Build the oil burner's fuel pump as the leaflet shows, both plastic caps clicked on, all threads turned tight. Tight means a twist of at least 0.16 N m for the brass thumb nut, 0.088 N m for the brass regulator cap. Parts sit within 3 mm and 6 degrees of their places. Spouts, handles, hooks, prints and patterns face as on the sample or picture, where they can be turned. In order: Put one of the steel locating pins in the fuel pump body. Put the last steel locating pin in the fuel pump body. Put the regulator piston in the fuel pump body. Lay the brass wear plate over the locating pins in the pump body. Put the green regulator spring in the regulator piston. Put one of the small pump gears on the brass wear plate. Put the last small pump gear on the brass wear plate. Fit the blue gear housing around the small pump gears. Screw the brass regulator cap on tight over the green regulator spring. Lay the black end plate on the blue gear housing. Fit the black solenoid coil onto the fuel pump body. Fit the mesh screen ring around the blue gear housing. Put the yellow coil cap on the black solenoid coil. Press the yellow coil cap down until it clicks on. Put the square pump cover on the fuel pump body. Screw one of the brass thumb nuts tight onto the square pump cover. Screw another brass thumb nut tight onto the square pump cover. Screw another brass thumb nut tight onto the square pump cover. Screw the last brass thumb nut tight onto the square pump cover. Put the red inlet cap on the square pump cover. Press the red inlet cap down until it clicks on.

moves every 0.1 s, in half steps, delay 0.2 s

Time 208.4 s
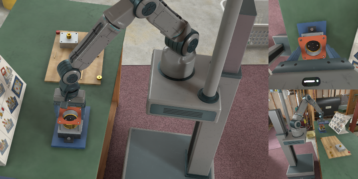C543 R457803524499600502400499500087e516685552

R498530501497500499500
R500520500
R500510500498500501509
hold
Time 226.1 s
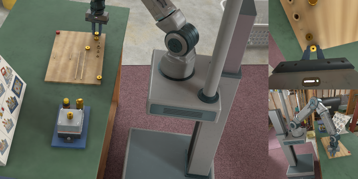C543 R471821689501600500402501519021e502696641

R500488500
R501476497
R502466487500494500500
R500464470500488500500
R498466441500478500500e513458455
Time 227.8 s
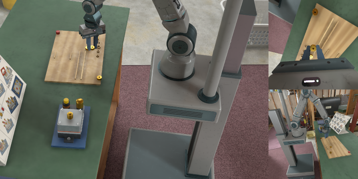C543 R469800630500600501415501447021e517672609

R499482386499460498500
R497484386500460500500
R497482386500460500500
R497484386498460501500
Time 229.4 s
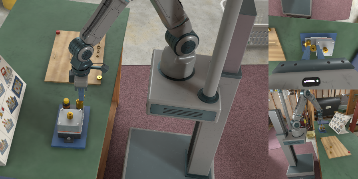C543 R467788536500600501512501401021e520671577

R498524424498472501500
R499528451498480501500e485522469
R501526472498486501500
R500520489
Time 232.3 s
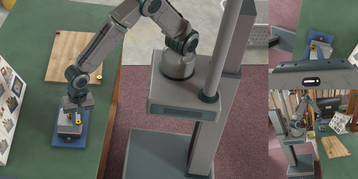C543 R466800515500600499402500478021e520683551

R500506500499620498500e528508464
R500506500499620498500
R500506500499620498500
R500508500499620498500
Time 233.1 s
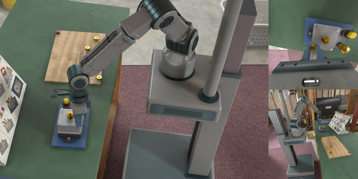C543 R466800515499600500487500599021e531686538

R498508501499620498500e526524465
R498508501499620498500e526526465
R498508501500620500500e524528466
R498508501500620500500e524530466
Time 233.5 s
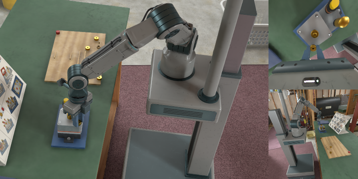C543 R466800515499600500564500577021e536691530

R498508501500620500500e522532467
R497508499500622500500e523534468
R497508499500622500500e521536469
R497508499499612498500e518534472
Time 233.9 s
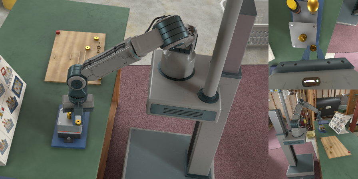C543 R466800515499600501600501504021e541697524

R497508499499574498500
hold
hold
hold
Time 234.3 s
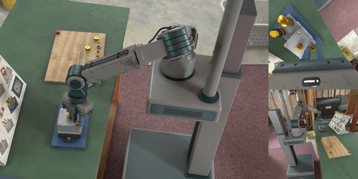C543 R466800515500600501578501437021e545703519

R497508499500496500510
R497508499500484500500
R500506500500448500500
R501500502498412501500
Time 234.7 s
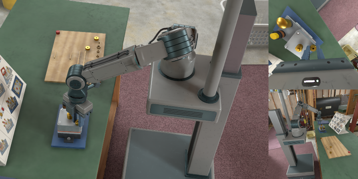C543 R466800515499600501577501436031e545703518

R503500501500392500500e483466530
R500502500500390500500
R502502499500388500500
R501500502498388501500e479468531
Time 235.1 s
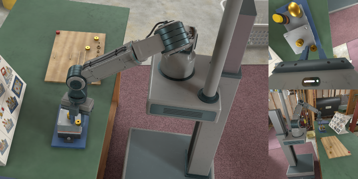C543 R466801515499600500598501483031e542699522

R501500502500388500500
R500502500500388500500
R498502501500388500500
R500500500498390501500
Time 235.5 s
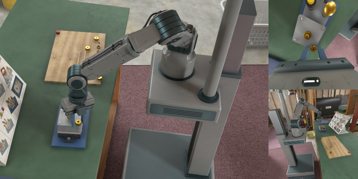C543 R466801515500600500582500557031e538693528

R500500500498390501500e482478532
R500502500500388500500
R501502502501388502500
R500502500501388502500
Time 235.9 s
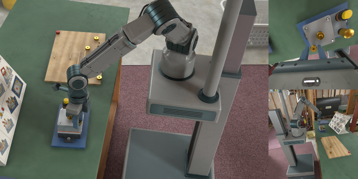C543 R466801515500600499518501598031e532688535

R501500502500388500500
R500502500500388500500
R500502500500390500500e481488530
R503502501500390500500
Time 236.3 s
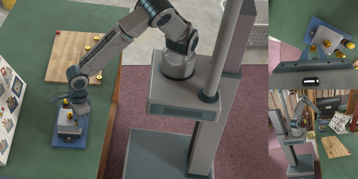C543 R466801515500600500443500582031e527685542

R500502500500388500500
R499500503498388501500
R501500502498390501500e480492528
R503502501500390500500
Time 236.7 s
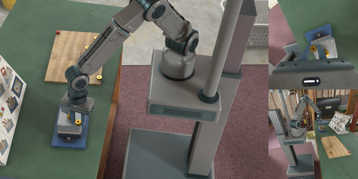C543 R466801515500600500402500517031e522684548

R502502499500388500500
R498502501500388500500
R499502503500388500500
R500502500500390500500e482498526
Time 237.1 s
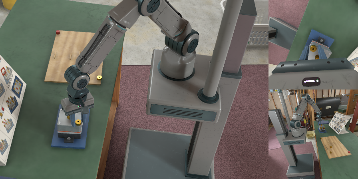C543 R466801515501600500418501443031e518683553

R500502500498390501500
R500502500498390501500
R501502502500400500500
R500502500500416500500
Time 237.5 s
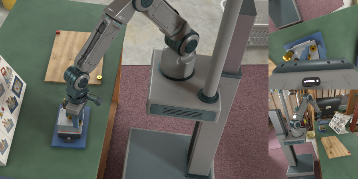C543 R466800515500600501482501402031e513683559

R500502500500438500500
R500502500500458500500e499498509
R502502499500478500500
hold
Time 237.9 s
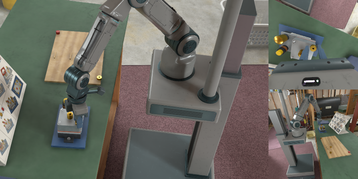C543 R466800515500600501541501409031e509683564

hold
R499502503500500500480
hold
hold
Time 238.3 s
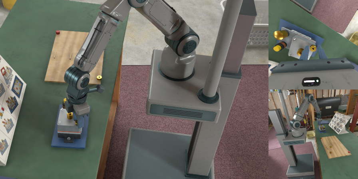C543 R466800515500600501550501413031e509683564

hold
R500502500500508500500
R500502500500544500500
R500502500500584500500
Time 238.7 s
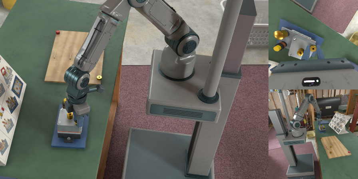C543 R466800515500600501550501413022e509683564

R500502500500608500500
R500502500500612500500e528492471
R500502500500612500500
R500502500500612500500
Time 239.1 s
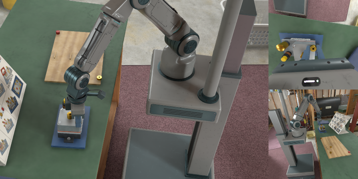C543 R466800515500600501504501400022e512683561

R500502500500614500500
R500502500500614500500
R500502500500612500500e530500470
R500502500500612500500
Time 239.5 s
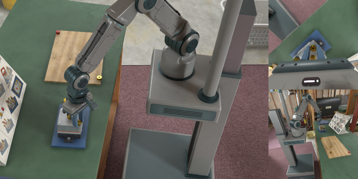C543 R466800515500600500432500427022e516682555

R500502500500612500500
R500502500499612498500
R500502500499612498500
R500502500501614497500e529506468
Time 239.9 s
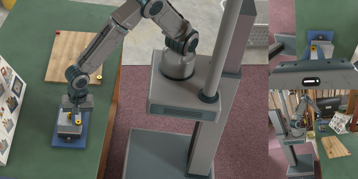C543 R466800515500600500400500498022e522683549

R500502500501614497500
R500502500499612498500
R500502500499612498500
R500502500499612498500e529512468
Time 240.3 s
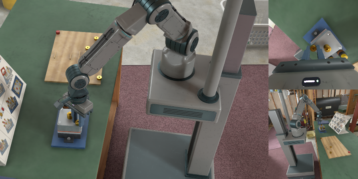C543 R466800515500600500422500562022e527685543

R500502500499612498500
R500502500500612500500
R500502500500614500500
R500502500500614500500e527520469
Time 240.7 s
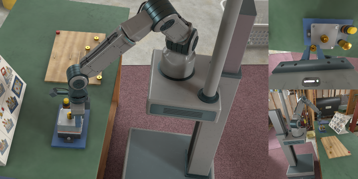C543 R466800515500600500499500600022e532687536

R500502500500612500500
R500502500500612500500
R500502500499612498500e526526467
R500502500499612498500
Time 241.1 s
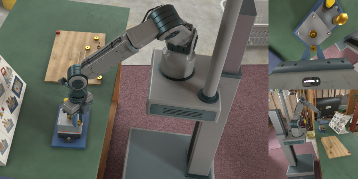C543 R466800515499600500571501571022e537691530

R500502500502612499500
R500502500501614497500
R500502500499614498500e521532471
R500502500499606498500
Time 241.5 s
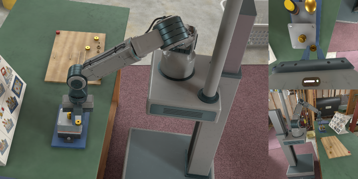C543 R466800515499600500600501500022e542697524

R500502500500568500500
R500502500500528500500
hold
hold
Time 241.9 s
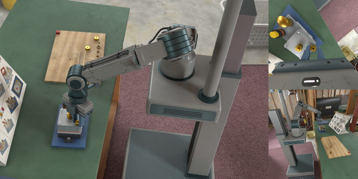C543 R466800515499600500579501439022e545703518

R500502500500494500510
R500502500500482500508
R501502502500446500500
R499502503500412500500
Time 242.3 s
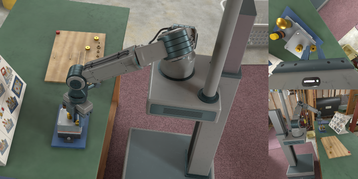C543 R466800515499600500577501436032e545703518

R499502503500392500500e484470525
R500502500500388500500
R502502499500388500500
R501500502500390500500
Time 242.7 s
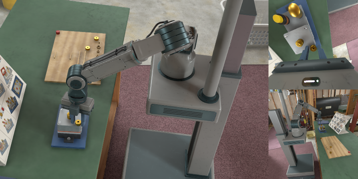C543 R466800515500600500598501483030e542699522

R501500502500388500500
R500502500498388501500e482474532
R500502500498388501500
R500502500500390500500
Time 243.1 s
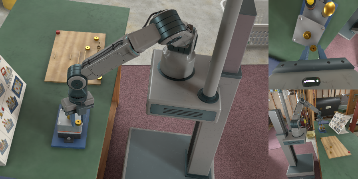C543 R466800515500600500582500557030e538693529

R500500500501388502500
R500502500501388502500
R500502500500388500500
R500502500500390500500e477484530
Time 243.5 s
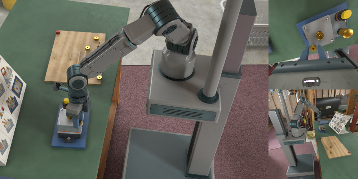C543 R466800515500600500517500598030e533688535

R500502500500390500500
R503502501500388500500
R498502501498388501500e477488532
R499502503500388500500
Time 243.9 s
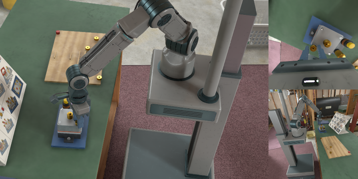C543 R466801515500600500443500582030e528685541

R500502500500390500500
R500500500500390500500
R501502502500388500500
R500502500500388500500e480494528
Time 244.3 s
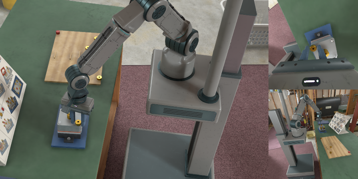C543 R466801515500600500402500518030e523683547

R502502499500388500500
R500502500498390501500
R501502502498390501500
R501502502500388500500e480498526
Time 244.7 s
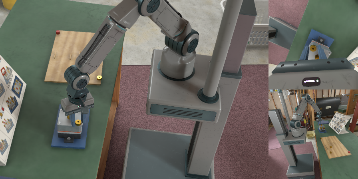C543 R466801515500600500418501443030e518683553

R500502500500388500500
R500502500500390500500
R499502503500402500500
R501502502500416500500
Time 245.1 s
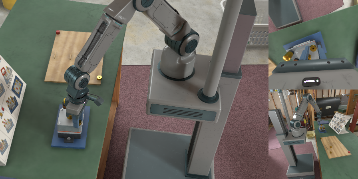C543 R466801515500600501482501402030e513683559

R502502499500438500500e492500513
R500502500500456500500
R500502500500478500500
hold
